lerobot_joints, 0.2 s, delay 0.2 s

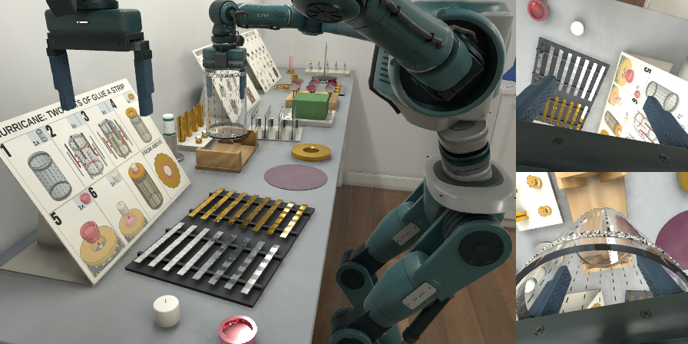R joints 98 21 -91 73 -84 94 -41, 547 -102 198, 1 0 -100, -100 -5 -1, 82. L joints 129 48 -132 50 -64 98 -96, 522 497 317, 0 1 -100, 100 -1 0, 110. Torso joints 369. Base. Camera 183 996 459, 22 -89 -40, -97 -24 0
{"right_j1.pos": 97.6, "right_j2.pos": 21.4, "right_j3.pos": -90.7, "right_j4.pos": 72.8, "right_j5.pos": -84.2, "right_j6.pos": 93.7, "right_j7.pos": -41.5, "right_grip.pos": 75, "left_j1.pos": 129.2, "left_j2.pos": 47.7, "left_j3.pos": -132.1, "left_j4.pos": 49.5, "left_j5.pos": -64.2, "left_j6.pos": 98.3, "left_j7.pos": -96.2, "left_grip.pos": 100, "t1.pos": 369.1, "forward.pos": 0.0, "left.pos": 0.0, "turn_left.pos": 0.0}

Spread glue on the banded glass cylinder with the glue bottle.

{"right_j1.pos": 98.9, "right_j2.pos": 17.4, "right_j3.pos": -88.7, "right_j4.pos": 74.7, "right_j5.pos": -83.4, "right_j6.pos": 96.0, "right_j7.pos": -63.6, "right_grip.pos": 100, "left_j1.pos": 129.3, "left_j2.pos": 47.8, "left_j3.pos": -132.2, "left_j4.pos": 49.7, "left_j5.pos": -64.2, "left_j6.pos": 98.2, "left_j7.pos": -96.1, "left_grip.pos": 100, "t1.pos": 369.4, "forward.pos": -0.2, "left.pos": 0.0, "turn_left.pos": 0.0}
